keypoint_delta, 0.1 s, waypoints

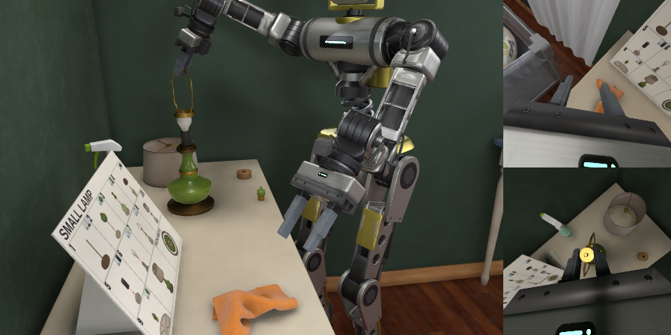R -205 146 1216, -50 85 18, 34 0 94, 23. L 68 345 610, -53 73 -42, -62 0 78, 50. Base. Camera 570, -1 34 94, 100 2 0

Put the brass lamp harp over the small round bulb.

R500510500504500511496500489 L500500499501500502500500502 B500500500
